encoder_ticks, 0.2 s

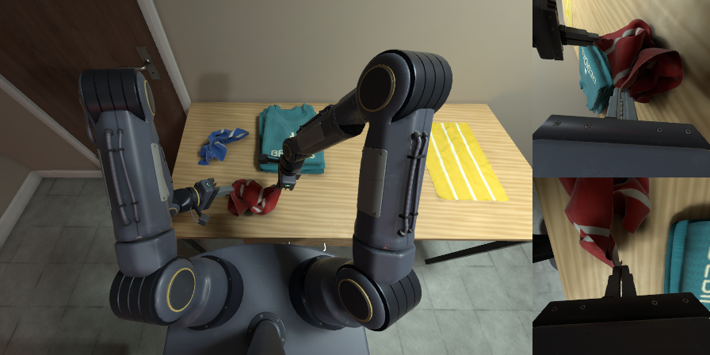R joints -21 49 -7 112 -10 23 -64, 404 -50 889, -1 17 -98, 100 -1 -1, 2. L joints -4 55 -36 134 -70 -69 -99, 378 130 908, 47 -69 -55, -27 48 -83, 2. Torso joints 594. Base. Head 0 60. Camera 40 1 1591, 49 0 -87, 0 -100 0
1807,2608,1963,3322,1936,2307,1321,2,1997,2672,1636,3577,1255,1263,917,2,594,0,0,2048,2047,2734

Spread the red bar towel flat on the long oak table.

1879,2522,2019,3367,1949,2324,1271,0,1938,2576,1584,3586,1157,1334,980,0,594,0,0,2048,2048,2734
